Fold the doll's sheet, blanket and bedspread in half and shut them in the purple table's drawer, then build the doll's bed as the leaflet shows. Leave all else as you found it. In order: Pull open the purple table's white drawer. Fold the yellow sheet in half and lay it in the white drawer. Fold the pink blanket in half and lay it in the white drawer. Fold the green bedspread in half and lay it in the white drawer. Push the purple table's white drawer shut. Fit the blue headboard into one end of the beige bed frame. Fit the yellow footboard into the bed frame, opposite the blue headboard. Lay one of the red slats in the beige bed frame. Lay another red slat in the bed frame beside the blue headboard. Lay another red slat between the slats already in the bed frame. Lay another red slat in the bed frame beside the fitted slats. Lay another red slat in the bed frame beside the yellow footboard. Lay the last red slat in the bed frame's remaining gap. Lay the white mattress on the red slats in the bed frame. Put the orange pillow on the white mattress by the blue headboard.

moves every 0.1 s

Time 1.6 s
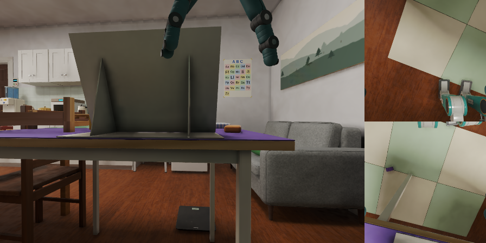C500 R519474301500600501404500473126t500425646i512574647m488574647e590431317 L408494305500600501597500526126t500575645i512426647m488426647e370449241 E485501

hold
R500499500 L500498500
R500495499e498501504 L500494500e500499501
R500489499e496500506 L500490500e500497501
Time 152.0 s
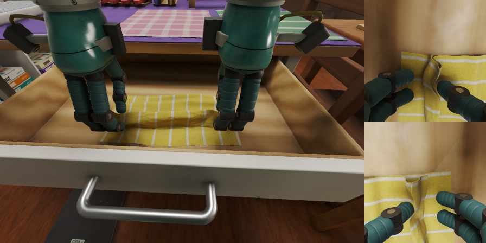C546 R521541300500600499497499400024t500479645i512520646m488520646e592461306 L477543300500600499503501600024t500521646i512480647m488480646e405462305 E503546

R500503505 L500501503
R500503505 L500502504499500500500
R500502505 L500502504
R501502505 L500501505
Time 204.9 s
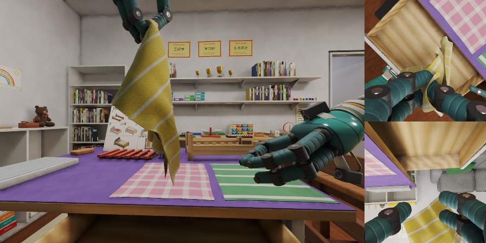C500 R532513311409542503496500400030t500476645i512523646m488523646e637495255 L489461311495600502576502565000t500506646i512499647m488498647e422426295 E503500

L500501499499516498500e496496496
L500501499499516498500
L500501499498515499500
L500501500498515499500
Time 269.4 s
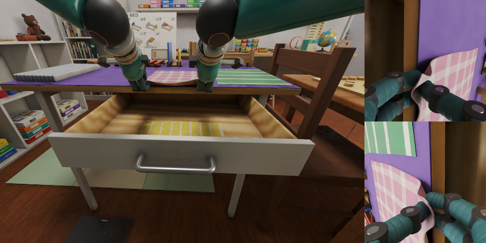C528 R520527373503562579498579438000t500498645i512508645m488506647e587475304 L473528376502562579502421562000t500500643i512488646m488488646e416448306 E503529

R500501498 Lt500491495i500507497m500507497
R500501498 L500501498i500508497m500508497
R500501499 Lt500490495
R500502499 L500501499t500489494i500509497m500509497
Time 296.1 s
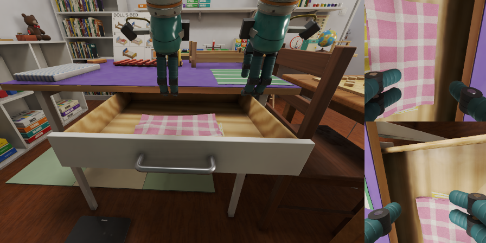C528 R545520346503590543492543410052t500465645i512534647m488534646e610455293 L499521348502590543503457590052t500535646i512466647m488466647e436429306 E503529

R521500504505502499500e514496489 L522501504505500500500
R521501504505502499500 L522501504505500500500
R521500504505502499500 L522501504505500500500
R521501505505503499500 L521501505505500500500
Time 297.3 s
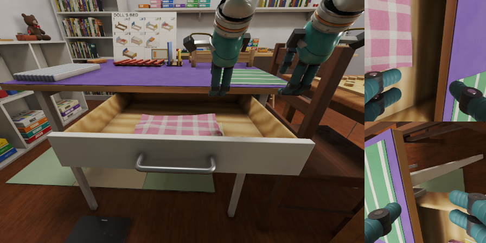C528 R572521353511578561486562423052t500465645i512534647m488534646e626455279 L527523355502578562503438578052t500535646i512466647m488466647e464437308 E503529

R521505506506503498500 L523503506507500499500
R519505507507502499500 L521504507507500499500
R516506508507502499500 L518505508506500500500
R513507509506502498500 L515505509506500500500
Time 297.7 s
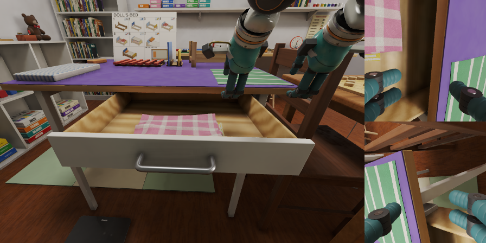C528 R579522356514573567484569429052t500465645i512534647m488534646e628457276 L536524358502573569502431573052t500535646i512466647m488466647e473442307 E503529

R510510511506502498500 L512508511507501499500
R508513512507501498500 L510512513508501499500e516514496
R506517513507501498500 L508515515507500500500
R505517515506501499500 L507514517506500500500
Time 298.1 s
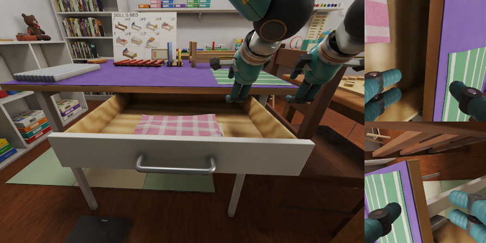C528 R584528362518565574485576437052t500465645i512534647m488534646e628462277 L541529364503565576502424564052t500535646i512466647m488466647e480449305 E503529

R504513517504500499500 L504512518504500500500
R503507517 L502507518
R502504515 L501504515
R502502513 L500502513
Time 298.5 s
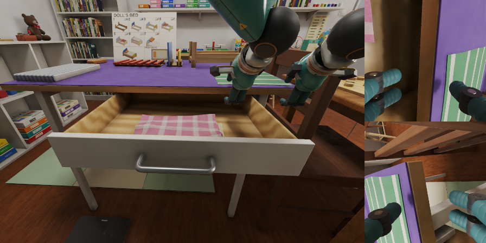C528 R585532369519562576485579440052t500465645i512534647m488534646e625466280 L542533371502562579502421562052t500535646i512466647m488466647e482456305 E503529

R501501509 L501501509
R500500505 L501501506
R500500503
hold
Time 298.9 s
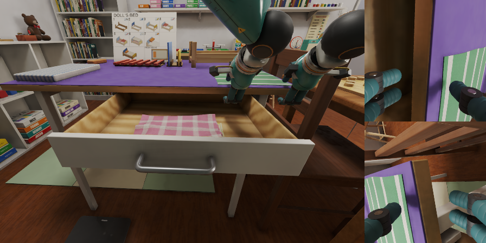C528 R585532372519562576485579440052t500465645i512534647m488534646e624466281 L543534374503562579502421562052t500535646i512466647m488466647e482458305 E503529

R500500500
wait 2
R500500501 L500500501
R501500502 L500500502
R501500504 L500501504
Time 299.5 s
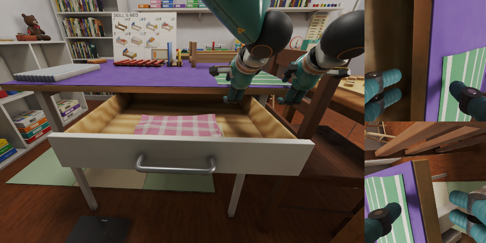C528 R585532372519562576485579440052t500465645i512534647m488534646e624466281 L542533374503562579502421562052t500535646i512466647m488466647e482458305 E503529

R501501505 L500501505501500500500
R500501505 L500501505
R500501505 L499501506
R501501506e497498504 L499501506
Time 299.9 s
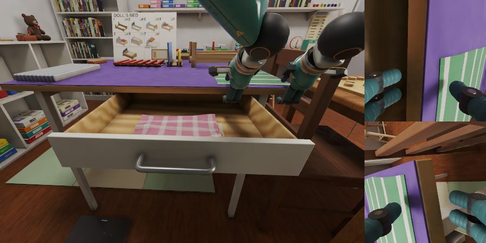C528 R586533374519562576485579440052t500465645i512534647m488534646e623467282 L542534377503561579502421561052t500535646i512466647m488466647e482459304 E503529

R501501506 L500501505
R500501506 L501501506
R500500506 L501500506
R501500505 L500501505
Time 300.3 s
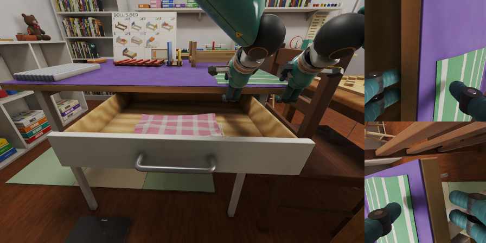C528 R586533377519562576485579440052t500465645i512534647m488534646e622466283 L543534379503561579502421561052t500535646i512466647m488466647e483461304 E503529

R500500505 L500501505
R500501506 L500501506
R500501506 L500501506
R500502505 L500502504
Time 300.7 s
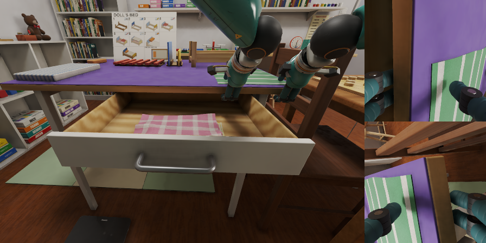C528 R586533379519562576485579440052t500465645i512534647m488534646e621467285 L542534382502561579502421561052t500535646i512466647m488466647e483462304 E503529

R500503503 L501503503
R500504502 L501504503
R500505502 L500505502
R500505501 L499505501
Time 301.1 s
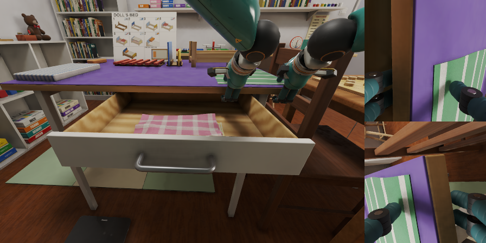C528 R586535381519562576485579440052t500465645i512534647m488534646e620468285 L543536383503561579502421561052t500535646i512466647m488466647e484465304 E503529

hold
R501502500 L500501500
R501502500500501500500
R500500500500500500500
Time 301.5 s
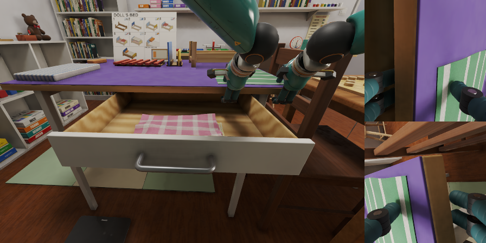C528 R586535381519561577485579440053t500464645i512534647m488534646e620468286 L543536383503561579502421561052t500536646i512466647m488466647e484465304 E503529

R500500500 L500500500t500499500
Rt500502500
hold
hold
Rt500502500
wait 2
R500501500500501500500t500502500 L500502500t500498500
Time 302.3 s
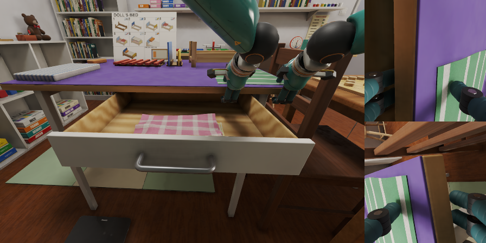C528 R586535381519561577485579440053t500464646i512534647m488534646e620468285 L543536383503561579502421561052t500536646i512466647m488466647e484465304 E503529

hold
L500503500
hold
Rt500503500
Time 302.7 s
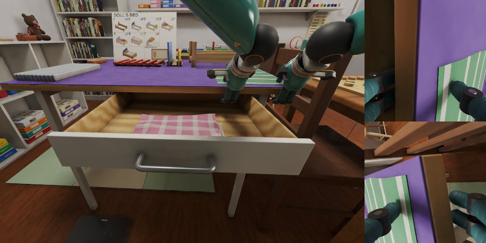C528 R586535381519561577485579441053t500464646i512534647m488534646e619468286 L543537383503561579502420561053t500536646i512466647m488466647e484466304 E503529

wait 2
Lt500497500
R501502499 L500503499
R500501497 L500503497
R500501495 L500503494t500496499
R500501494 L500502492t500495499
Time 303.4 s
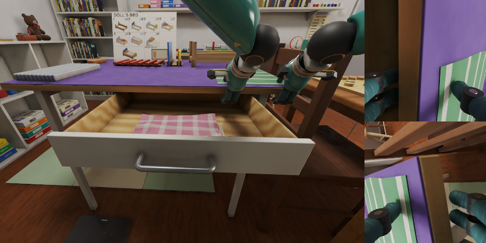C528 R586535380520561577485579441053t500464646i512534647m488534646e620468285 L543537382503561580502420561054t500537646i512466647m488466647e484465304 E503529

R500501493 L499502491t500494499
R500501492t500504499 L499502491
R500501492 L500503491t500494499
R500501493 L500503491
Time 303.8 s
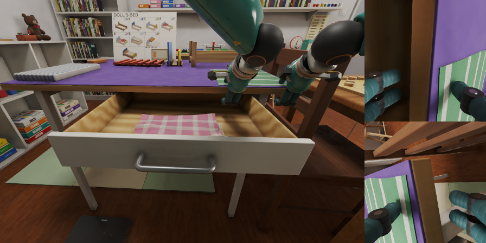C528 R586535376520561577485579441052t500465646i512534647m488534646e622468284 L542537378503560580502420560054t500537646i512466647m488466647e483463304 E503529

R500501493 L500502490t500493499
R500501492 L500502490
R500501492 L500503490
R500501492 L500503490
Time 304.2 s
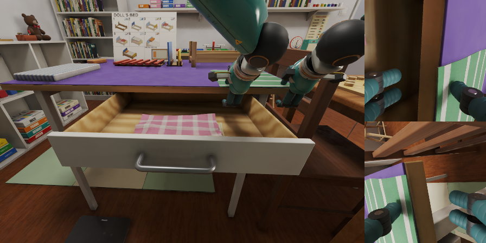C528 R586535373519561577485579441052t500465645i512534647m488534646e623468282 L542537375503560580502420560053t500536645i512466647m488466647e482461305 E503529

R500501493 L500503490t500493500
R500501493 L499503491
R500501493 L499503491
R500501493 L500503491t500492499
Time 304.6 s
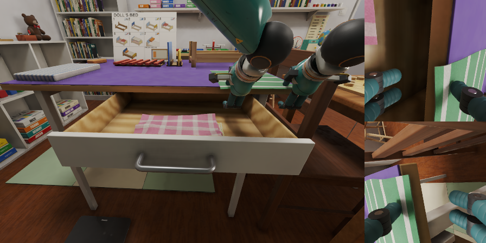C528 R586535370519561577485579441052t500465645i512534647m488534646e624467281 L542537371503560580502420560053t500536646i512466647m488466647e482459305 E503529

R500501494 L500503492
L500503495
R500501499 L500503497
hold
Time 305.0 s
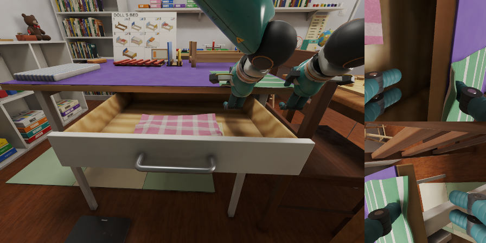C528 R586535368520561577485579441052t500465645i512534647m488534646e625467280 L542536369503560580502420560052t500536646i512466647m488466647e482458305 E503529

hold
Lt500492498
hold
Rt500503500
